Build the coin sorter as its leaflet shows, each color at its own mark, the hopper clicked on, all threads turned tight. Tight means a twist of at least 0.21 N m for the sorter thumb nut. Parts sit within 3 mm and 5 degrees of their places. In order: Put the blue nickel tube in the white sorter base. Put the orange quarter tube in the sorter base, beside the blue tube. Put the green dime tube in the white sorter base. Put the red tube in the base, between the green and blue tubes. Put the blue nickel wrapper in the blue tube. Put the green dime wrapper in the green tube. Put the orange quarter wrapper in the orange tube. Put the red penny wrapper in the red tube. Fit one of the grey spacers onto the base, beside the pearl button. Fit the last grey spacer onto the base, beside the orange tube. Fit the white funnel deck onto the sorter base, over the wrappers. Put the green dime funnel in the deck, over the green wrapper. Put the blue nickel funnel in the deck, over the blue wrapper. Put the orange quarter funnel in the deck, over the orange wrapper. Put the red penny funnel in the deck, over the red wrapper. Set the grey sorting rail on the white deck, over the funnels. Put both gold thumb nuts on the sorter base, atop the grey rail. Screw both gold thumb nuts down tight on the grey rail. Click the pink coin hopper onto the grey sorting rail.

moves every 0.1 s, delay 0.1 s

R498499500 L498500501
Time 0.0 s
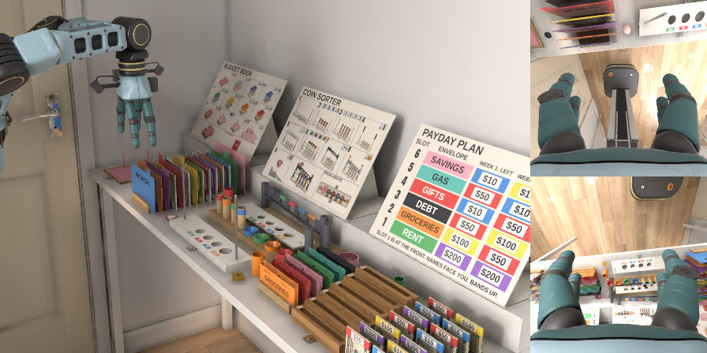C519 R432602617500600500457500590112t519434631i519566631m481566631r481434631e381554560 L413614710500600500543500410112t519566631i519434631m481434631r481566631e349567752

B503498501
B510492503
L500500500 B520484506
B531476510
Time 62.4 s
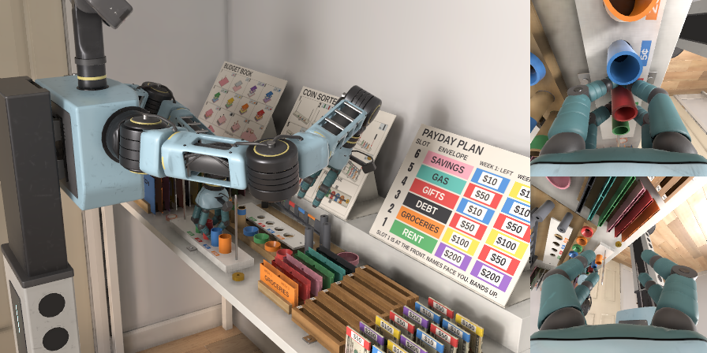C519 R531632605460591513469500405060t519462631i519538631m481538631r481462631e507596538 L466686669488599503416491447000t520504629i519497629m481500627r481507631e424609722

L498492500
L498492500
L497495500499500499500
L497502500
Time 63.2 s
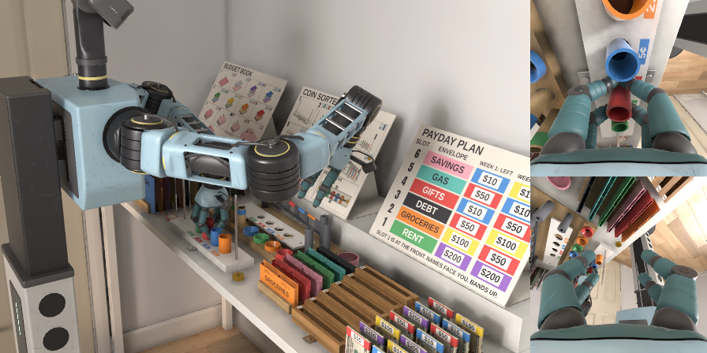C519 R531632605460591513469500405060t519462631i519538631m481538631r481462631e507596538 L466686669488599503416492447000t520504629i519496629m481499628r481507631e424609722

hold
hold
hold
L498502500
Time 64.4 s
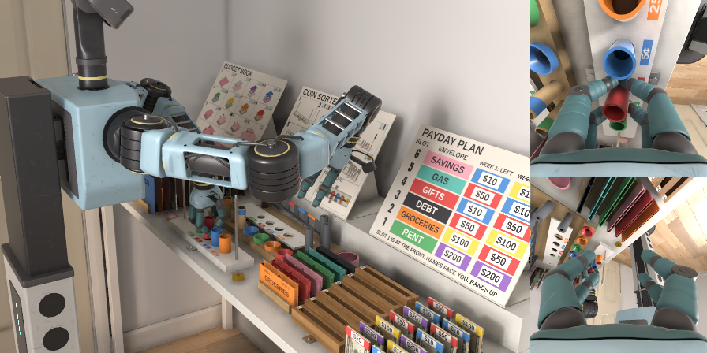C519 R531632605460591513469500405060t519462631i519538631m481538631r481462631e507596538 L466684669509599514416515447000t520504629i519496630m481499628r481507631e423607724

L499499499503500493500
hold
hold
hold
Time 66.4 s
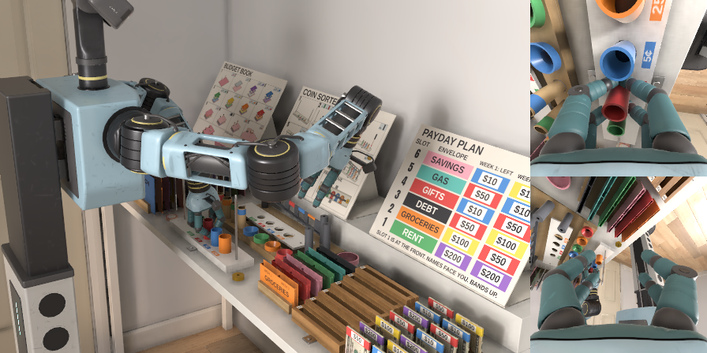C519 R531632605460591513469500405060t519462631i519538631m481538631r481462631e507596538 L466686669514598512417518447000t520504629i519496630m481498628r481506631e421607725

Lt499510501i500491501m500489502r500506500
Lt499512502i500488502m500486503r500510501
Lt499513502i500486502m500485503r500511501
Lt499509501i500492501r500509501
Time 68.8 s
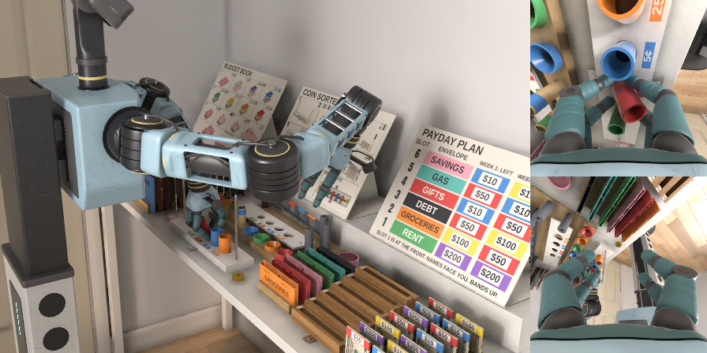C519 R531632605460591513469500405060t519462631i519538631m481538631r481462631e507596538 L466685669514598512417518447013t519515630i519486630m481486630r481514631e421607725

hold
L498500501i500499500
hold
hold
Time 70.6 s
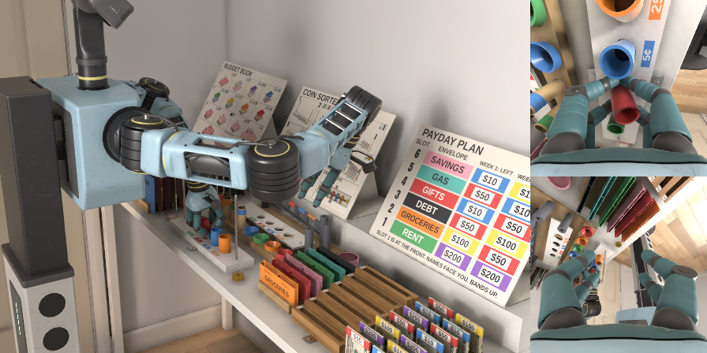C519 R531632605460591513469500405060t519462631i519538631m481538631r481462631e507596538 L466685669514598512417518447000t519507629i519494629m481495629r481507629e421607725

Lt499500500i500501500m500499500r500498499
Lt500501500i500499500m500499500r500499500
Li500501500
Lt500501501i500500501m500500501r500500501
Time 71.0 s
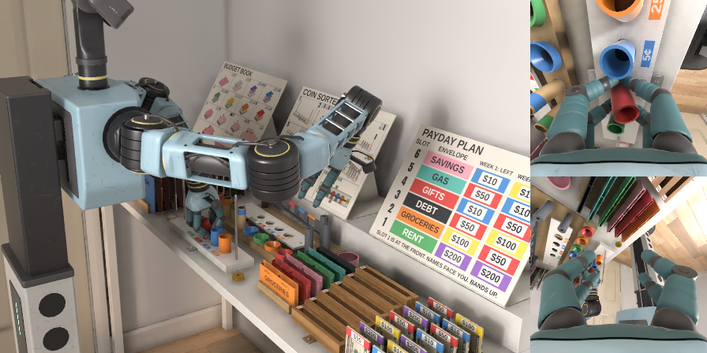C519 R531632605460591513469500405060t519462631i519538631m481538631r481462631e507596538 L466685669514598512417518447000t519509630i519493630m481493629r481508630e421607725

Lm500500501
Li500499500m500499501r500501500
hold
Li500499500
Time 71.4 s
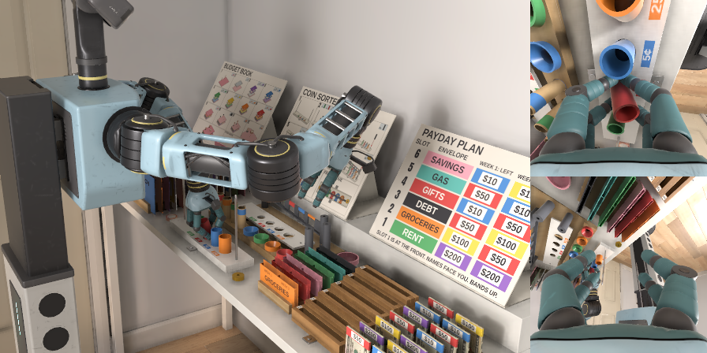C519 R531632605460591513469500405060t519462631i519538631m481538631r481462631e507596538 L466685669514598512417518447001t519509631i519492630m481493630r481509631e421607725

L499498500498500503500
L499497501496500507500
L500497502493500512500t500501500i500498500m500497500r500501500
L500498502490500516500
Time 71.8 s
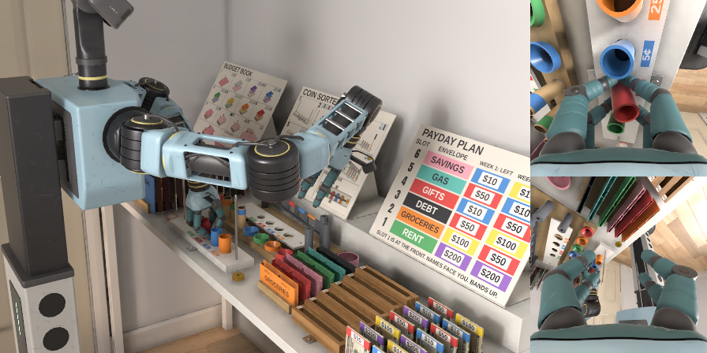C519 R531632605460591513469500405060t519462631i519538631m481538631r481462631e507596538 L466685669510599510417514447002t519509631i519491631m481492630r481509630e421607725

L501499502488500518500
L501500501488500518500
L501500500490500514500
L500500500493500510500
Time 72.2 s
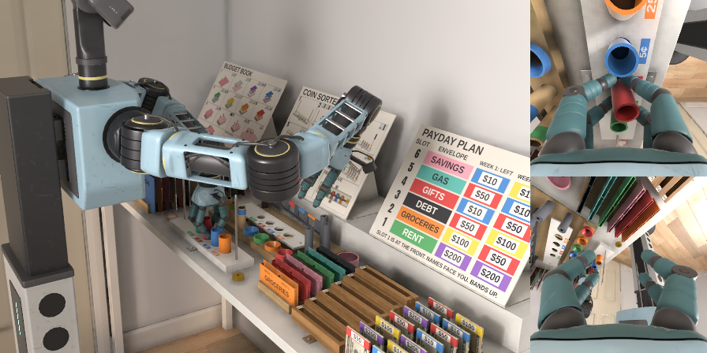C519 R531632605460591513469500405060t519462631i519538631m481538631r481462631e507596538 L466685670492600499416492446005t519510631i519490630m481490630r481510631e421608724

hold
hold
hold
hold
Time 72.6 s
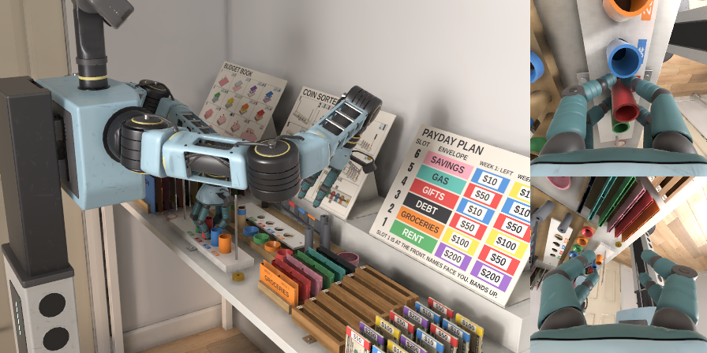C519 R531632605460591513469500405060t519462631i519538631m481538631r481462631e507596538 L466685669485599494417484447005t519510631i519490630m481489630r481510631e422608724

hold
L499500500500500498500
L499499501500500496500
L499499501500500495500
hold
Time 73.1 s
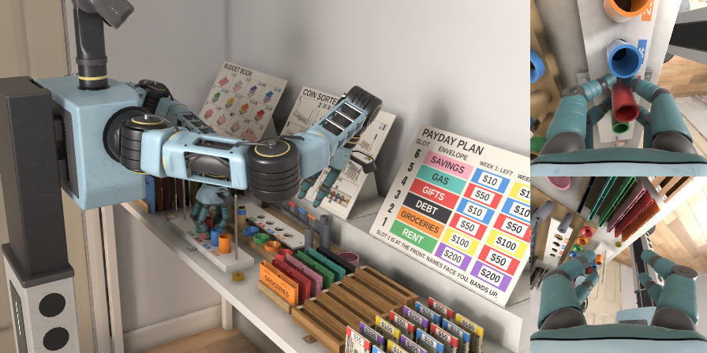C519 R531632605460591513469500405060t519462631i519538631m481538631r481462631e507596538 L466685669488599494416487447005t519510631i519490630m481489630r481510631e421608725

hold
hold
L499503500500500499500
L499505500
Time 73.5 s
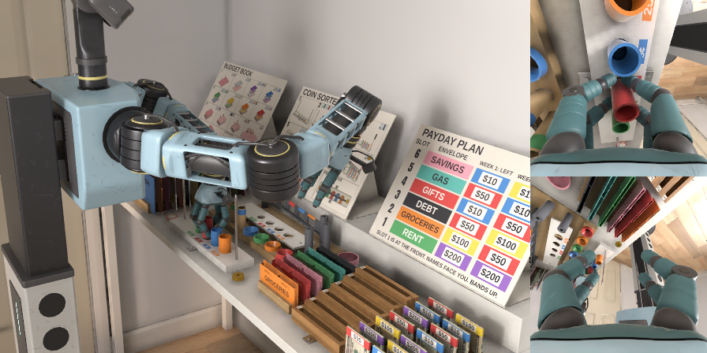C519 R531632605460591513469500405060t519462631i519538631m481538631r481462631e507596538 L466685669490599494416488447005t519510631i519490630m481489630r481510631e420608725

hold
L499503501
hold
hold
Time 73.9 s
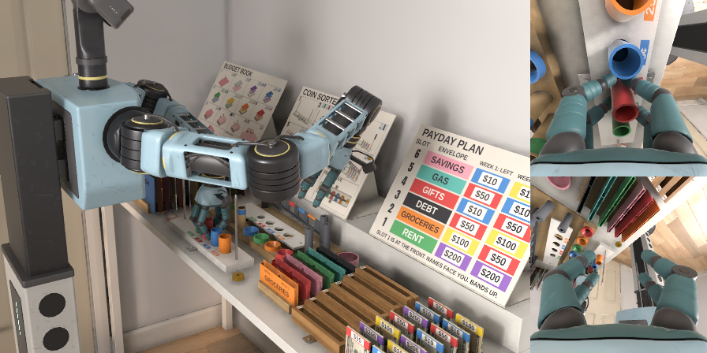C519 R531632605460591513469500405060t519462631i519538631m481538631r481462631e507596538 L466686669490599494416489447004t519510631i519490630m481490630r481510631e420608725

L498489500
L498477500m500501500r500499500
L499463501i500501500
L497457503
L492461515
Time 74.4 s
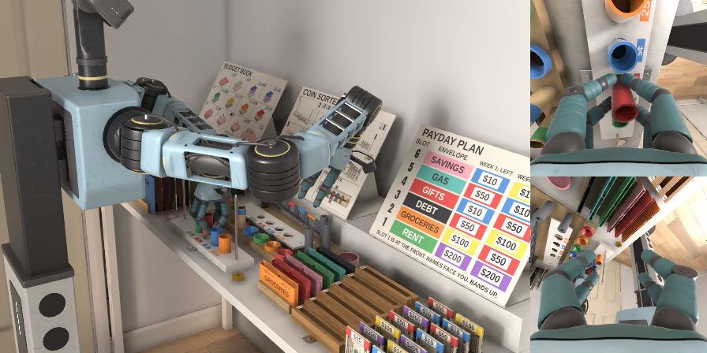C519 R531632605460591513469500405060t519462631i519538631m481538631r481462631e507596538 L466679670491599494416489447004t519510631i519490630m481490630r481510631e419605726

L486471529i500499500
L480483543m500499500
L477493551r500501500
L477505549
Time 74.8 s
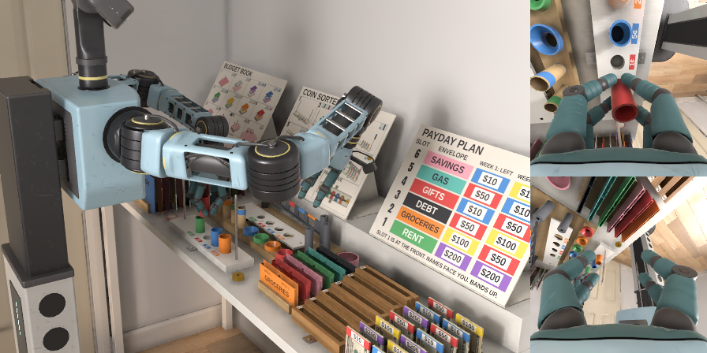C519 R531632605460591513469500405060t519462631i519538631m481538631r481462631e507596538 L462670678491599494416489447004t519510631i519490630m481490630r481510631e409601732

L480517542
L486529528
L492537515i500501500r500499500e493510501
L496535506m500501500
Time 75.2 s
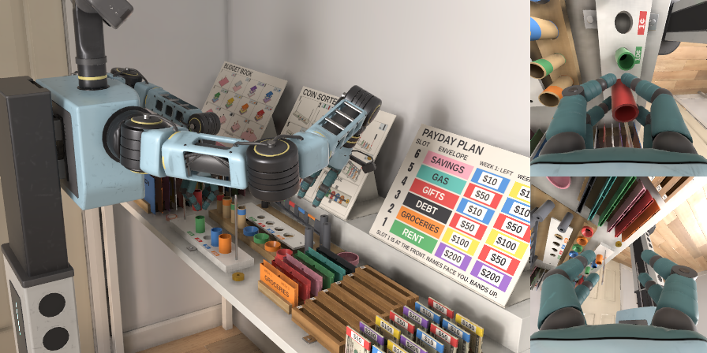C519 R531632605460591513469500405060t519462631i519538631m481538631r481462631e507596538 L457675690490599494416488447005t519510631i519490630m481490630r481511631e400602735

L498528502
L498517500501500498500t499503500i500497500m500497500r500503500
L498508500502500496500t499510501i500490501m500490501r500510501
L498502500503500495500t499514500i500486501m500486501r500514500
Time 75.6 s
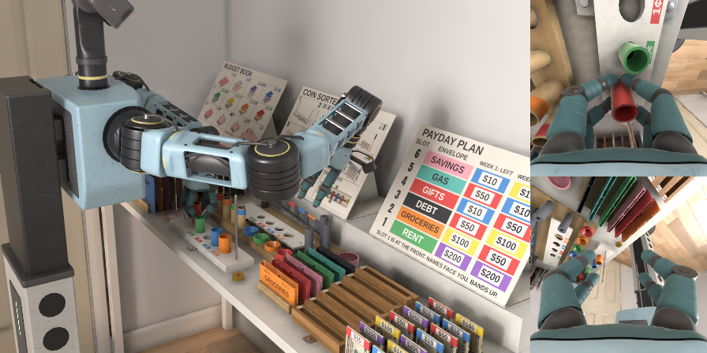C519 R531632605460591513469500405060t519462631i519538631m481538631r481462631e507596538 L456684691490599494416489447007t519512631i519489630m481489630r481511631e401604734

L499500499503500494500t500512500i500488501m500488501r500513500
L499499499503500495500t500508499r500510499
L499499499503500495500t500505500r500507500
Lr500505500
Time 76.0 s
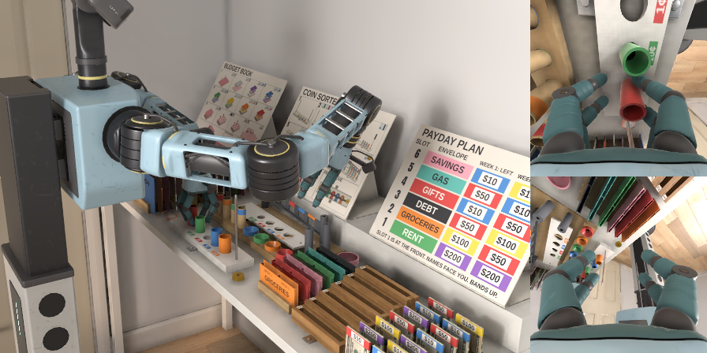C519 R531632605460591513469500405060t519462631i519538631m481538631r481462631e507596538 L456684691496600497416495446034t519526631i519476631m481476631r481526631e399604735

hold
Lt500498499i500505498m500505498r500496499
Lt500492499i500511497m500511497r500487498
Lt500488497i500517494m500517494r500481495
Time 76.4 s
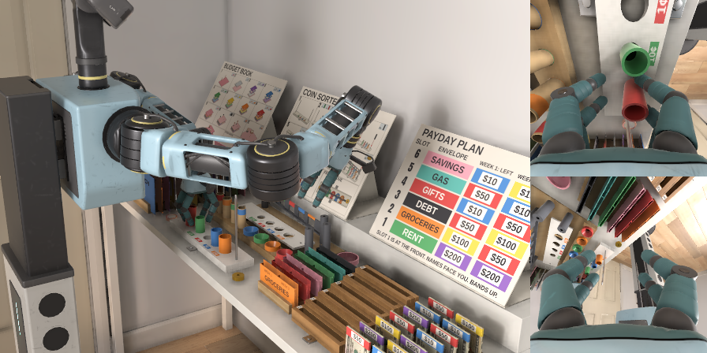C519 R531632605460591513469500405060t519462631i519538631m481538631r481462631e507596538 L456684691498600499416498446033t519527630i519478631m481478631r481527631e399604735

Li500513496m500513496r500484496
Lt500496499i500503499m500503499r500494498
Lt500501501i500495502m500495502r500503501
Lt500501501i500499502m500499502r500504502
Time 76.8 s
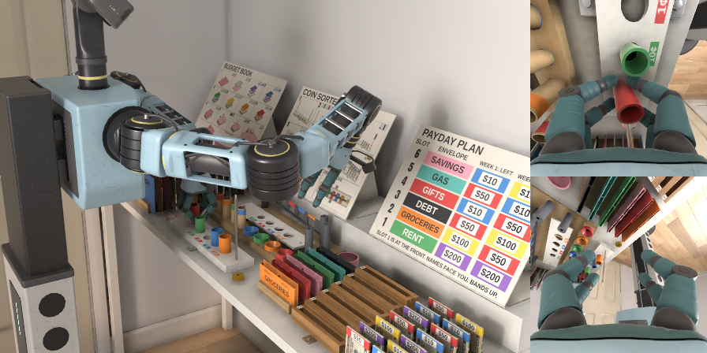C519 R531632605460591513469500405060t519462631i519538631m481538631r481462631e507596538 L456684691498600499416498446011t519517628i519490627m481490627r481511627e399604735

Lt500501501i500499502m500499502r500504502
Lt500505501i500492502m500492502r500507502
L499501500i500490502m500490502r500507502
L499502500r500507502
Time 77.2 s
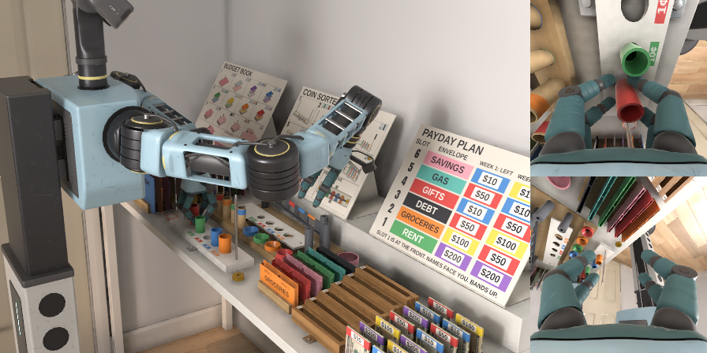C519 R531632605460591513469500405060t519462631i519538631m481538631r481462631e507596538 L456684691498600499416498446020t519521630i519484630m481484630r481517629e399604735

Li500495501m500495501
Lt499501500
Li500498500m500498500
Lt500501501r500501500
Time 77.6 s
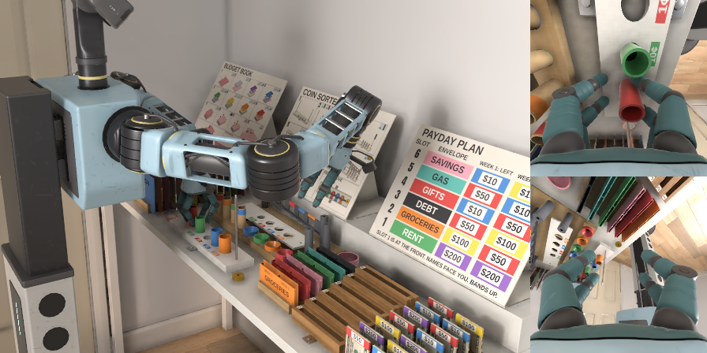C519 R531632605460591513469500405060t519462631i519538631m481538631r481462631e507596538 L456685691498600499416498446029t519523630i519478631m481478631r481522631e399605735

hold
Li500499500
Lr500501500
hold
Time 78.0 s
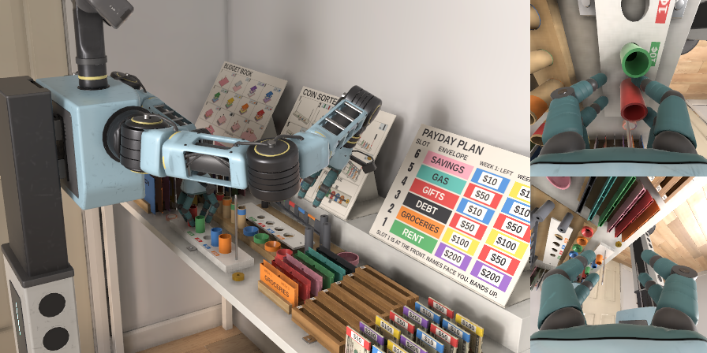C519 R531632605460591513469500405060t519462631i519538631m481538631r481462631e507596538 L456685691498600499416498446031t519524631i519477631m481477631r481523631e399605735

hold
L493498497m500499500
L489494495t500501500i500499500m500498500r500501500
L488479494t500502500i500498500r500502500
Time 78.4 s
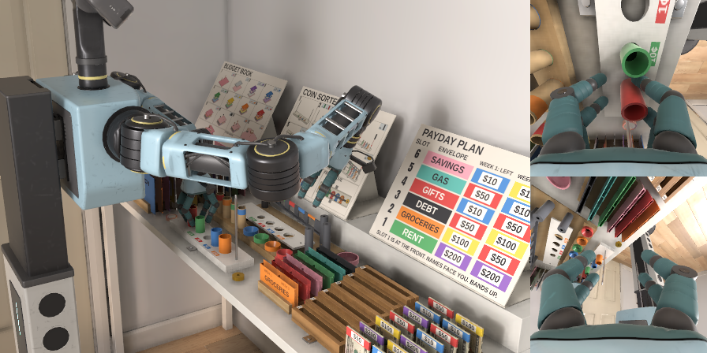C519 R531632605460591513469500405060t519462631i519538631m481538631r481462631e507596538 L456685691498600499416498446031t519524631i519477631m481477631r481524631e399605735

L491464496501500500500i500498500m500498500r500502500
L495457498504500502500r500502500
L497459500508501504500
L497469501513501508500t499501499i500499500
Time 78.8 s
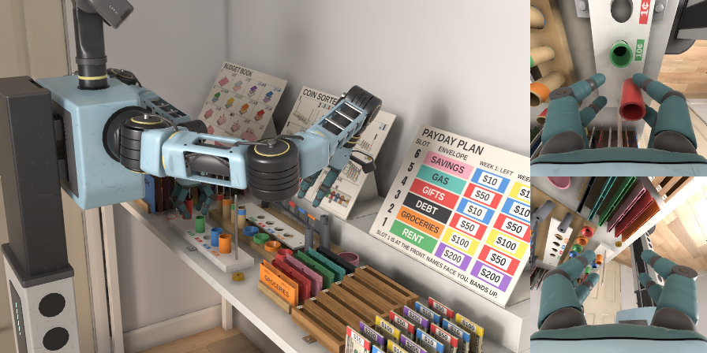C519 R531632605460591513469500405060t519462631i519538631m481538631r481462631e507596538 L453675690498600501416499446035t519526631i519475631m481474631r481526631e397600736

L497478502517501510500r500501500
L497485502519500511500t499501500
L497489503520500511500e542491484
L497490503521501511500t500498500i500505499m500504499r500495499
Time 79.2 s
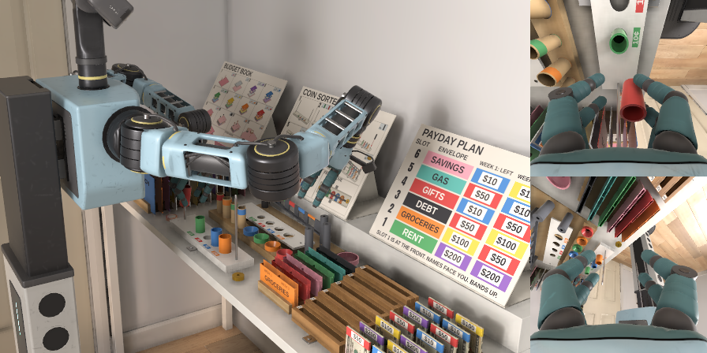C519 R531632605460591513469500405060t519462631i519538631m481538631r481462631e507596538 L452668691488598517415499447037t518527631i519474631m481474631r481527631e407597733

L497491503520501511500t500493498i500511497m500511497r500488497
L497496502517501509500t500489497i500517495m500517495r500482495
L498501502512500507500t500492498i500510497m500510497r500489497e526495486
L498503501507500504500t500499500i500501500m500501500r500499500
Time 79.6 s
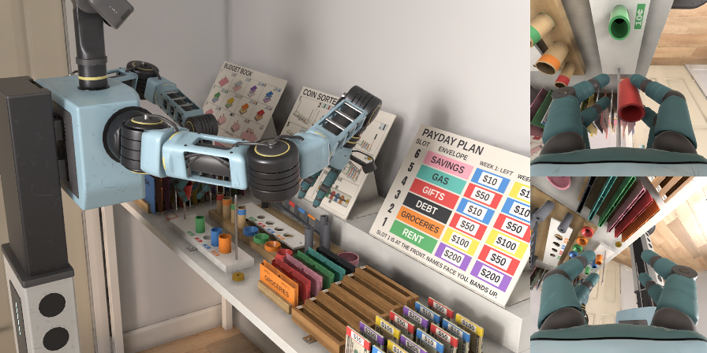C519 R531632605460591513469500405060t519462631i519538631m481538631r481462631e507596538 L451666692478591536415500448017t519519629i519486628m481486628r481514628e417595728

L498502501504500502500t500500501i500499502m500499502r500502502
Li500498502m500497502r500503502
Lt500501501i500498502m500498502r500503502
Lt500505501i500492502m500492502r500508502
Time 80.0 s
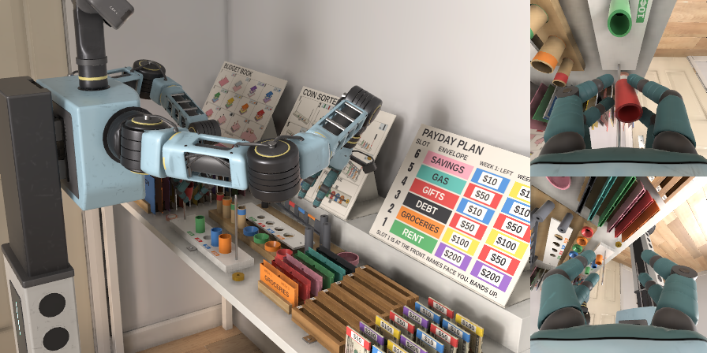C519 R531632605460591513469500405060t519462631i519538631m481538631r481462631e507596538 L451666692476588540415500448017t519518629i519486629m481485629r481514629e419595727

L499500500t500506501i500492501m500492501r500508501
L499500500499500500500i500493501m500493501r500507501
L501502500496500498500t500504501i500494501m500494501r500506501
L502504501491500496500t500506501i500492501m500492501r500509501
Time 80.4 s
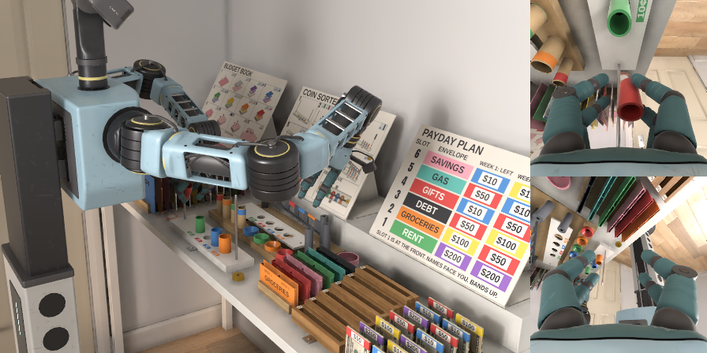C519 R531632605460591513469500405060t519462631i519538631m481538631r481462631e507596538 L451667692476588540415500448030t519524631i519478631m481478630r481522630e419595727

L505507501486500494500t500508500i500490500m500490500r500510500
L507510501481500492500t500507500i500492500m500492500r500509500
L508511501479500490500t500505500r500507500
L509512502478500489500r500505500
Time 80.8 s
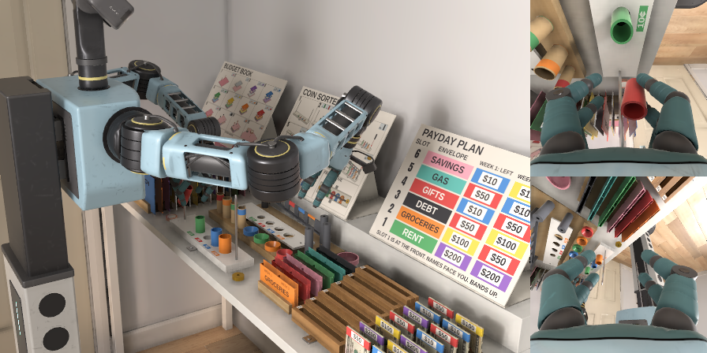C519 R531632605460591513469500405060t519462631i519538631m481538631r481462631e507596538 L453669692481594527415498448048t519533631i519469631m481468631r481532631e412596731

L509513502477500489500t499502500
L509516502478500489500
L506522502483500491500
L503527501489500494500t500499500i500502500m500502500r500499500
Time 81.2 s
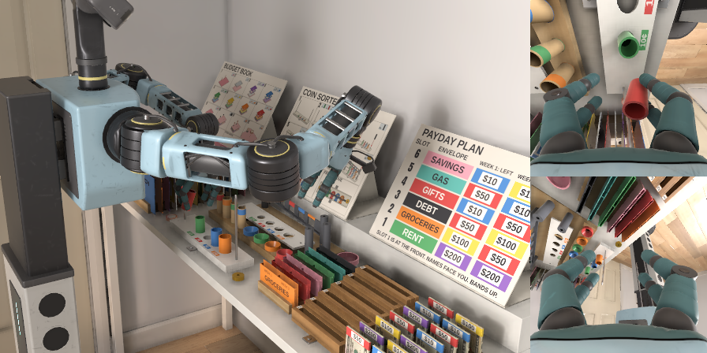C519 R531632605460591513469500405060t519462631i519538631m481538631r481462631e507596538 L456674692491600504415495448051t518535631i519467631m481467631r481535631e401599735

L501529500t500494499i500508499m500508499r500491499
L500526500t500490498i500515497m500515497r500484497
L499518500t500489498i500514497m500514497r500484497
L499510500t500496499i500505499m500505499r500493499
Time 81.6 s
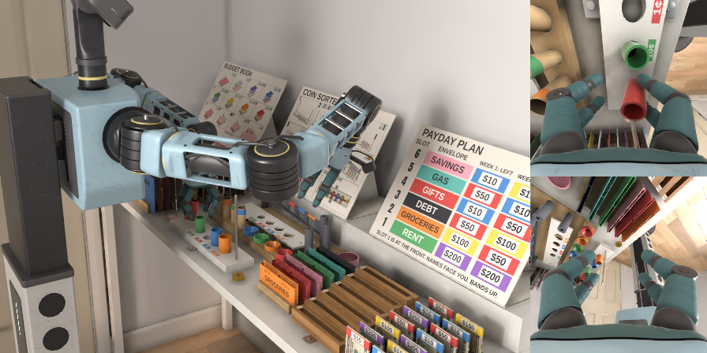C519 R531632605460591513469500405060t519462631i519538631m481538631r481462631e507596538 L457682692495600497414494449034t519528630i519477630m481477629r481525630e400603735

L499504500500500499500t500501501i500497501m500497501r500501501
Lt500504501i500493502m500493502r500506502
Lt500504501i500492502m500493502r500507502
Lt500504501i500494501m500494501r500506501
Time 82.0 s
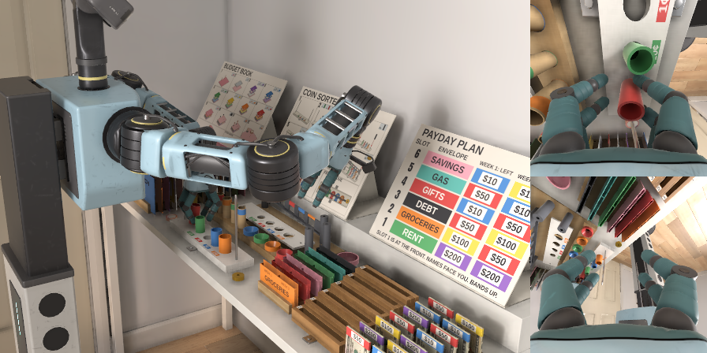C519 R531632605460591513469500405060t519462631i519538631m481538631r481462631e507596538 L457684692496600497414495449035t519527630i519476630m481476630r481524630e400604735

Li500495500m500495500r500505500
Lt500502500m500496500
Li500497500r500503500
hold
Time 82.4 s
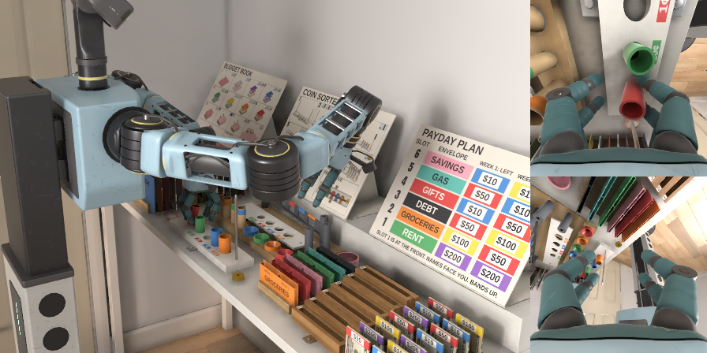C519 R531632605460591513469500405060t519462631i519538631m481538631r481462631e507596538 L457684692496600497414495449044t519531631i519471631m481471630r481529630e400604735

L499499500500500499500t500501500m500498500
L499499500501500496500
L498498500503500492500i500499500
L498498500506500487500r500501500
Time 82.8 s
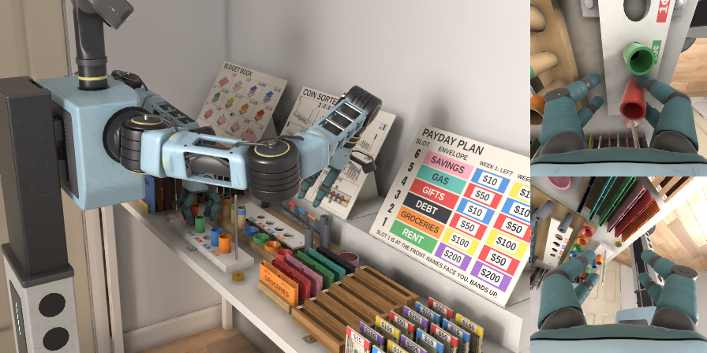C519 R531632605460591513469500405060t519462631i519538631m481538631r481462631e507596538 L458684692498600498414497449046t519532631i519469631m481469630r481531631e399604735

L498498499508500483500
L498498499507500485500
L498498499505500488500
hold
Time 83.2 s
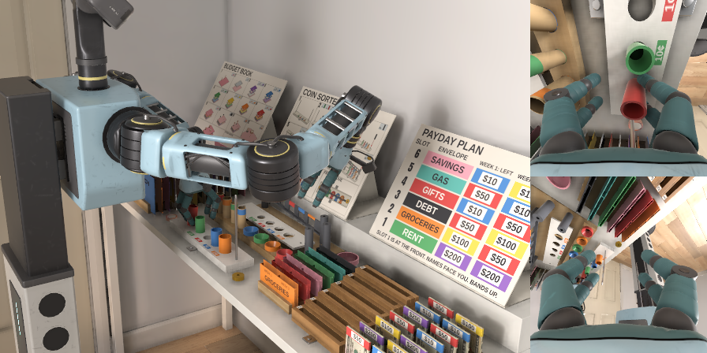C519 R531632605460591513469500405060t519462631i519538631m481538631r481462631e507596538 L458683692513599505415514449047t519532631i519469631m481469630r481531631e395604736

hold
L499500499
L499502499
L498503499e503497500
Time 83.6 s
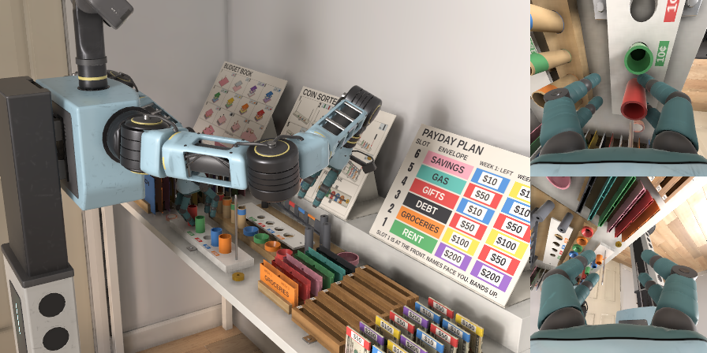C519 R531632605460591513469500405060t519462631i519538631m481538631r481462631e507596538 L458683692517598507416518449047t519532631i519469631m481469630r481531631e394604736

L498503499e503497500
L497503499e503499499
L497503499
L496502498
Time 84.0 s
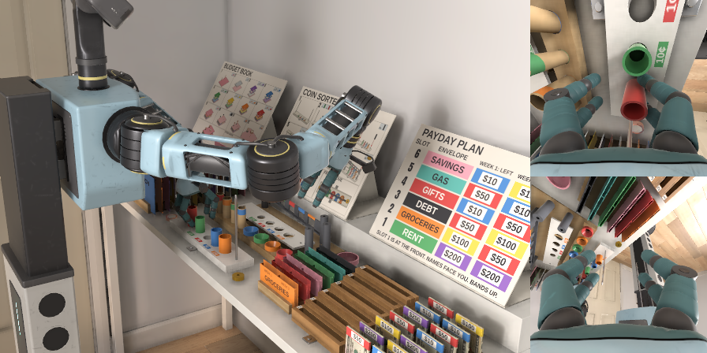C519 R531632605460591513469500405060t519462631i519538631m481538631r481462631e507596538 L457684692517598507416518449047t519532631i519469631m481469630r481531631e394603736

L494501497
L493500496t500501500i500498500m500498500r500502500
L492500496
Lm500499501r500503501
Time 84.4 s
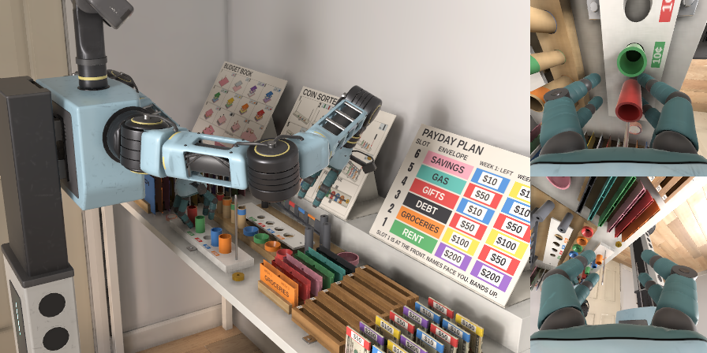C519 R531632605460591513469500405060t519462631i519538631m481538631r481462631e507596538 L456684691517598507416518449048t519532631i519468631m481468630r481532630e394604736

hold
hold
hold
L494493497r500503501
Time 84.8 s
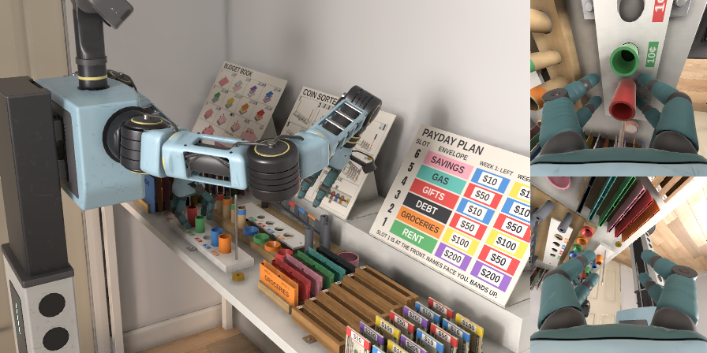C519 R531632605460591513469500405060t519462631i519538631m481538631r481462631e507596538 L455684690517598507416518449049t519533631i519467631m481467631r481532631e394604736

L490484495
L490466495r500502500
L493453496501500500500r500500499
L496454499504499504500
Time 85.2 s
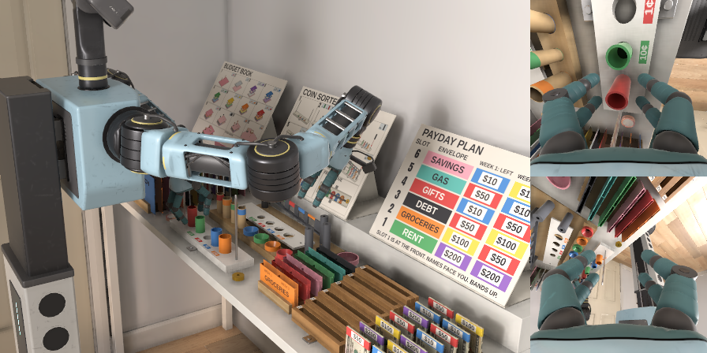C519 R531632605460591513469500405060t519462631i519538631m481538631r481462631e507596538 L453677689517598507416518449049t519533631i519467631m481467631r481534631e391601737

L497464501508499510500r500499500
L498477502512498515500
L499485503515498518500t500495500i500505500m500505499r500495500
L498490503516497519500m500505500
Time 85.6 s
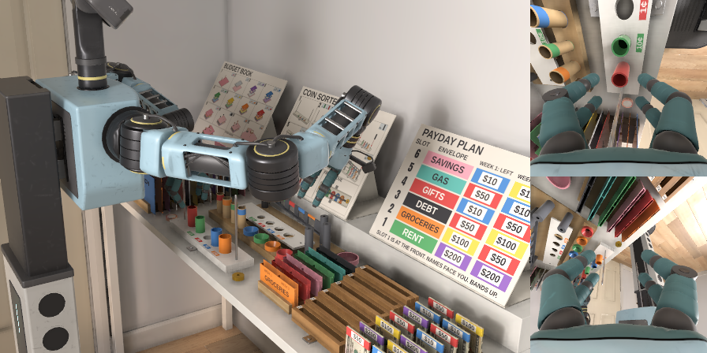C519 R531632605460591513469500405060t519462631i519538631m481538631r481462631e507596538 L452668690505599516415513449048t519532631i519468631m481468631r481533631e398597736

L498492503516497519500t500495500m500505500r500495500
L497493502516497518500t500499500i500501500m500501500r500498500
L497495502516498518500t500496499i500507499m500507499r500493499e544495480
L498499502513498515500t500499500i500503500m500502500r500498500e536495482
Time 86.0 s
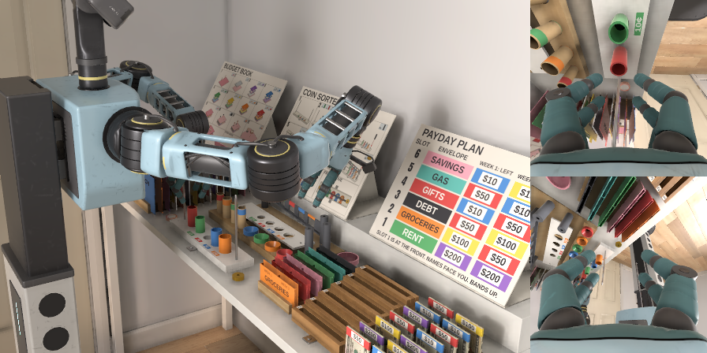C519 R531632605460591513469500405060t519462631i519538631m481538631r481462631e507596538 L451666691485594532414504448039t519527631i519472631m481473631r481528631e412596731

L498503502510499511500t500496500i500505500m500506499r500494499
L499504501506499506500t500500501i500499501m500499501r500501501
Lm500498500r500501500
R498499500
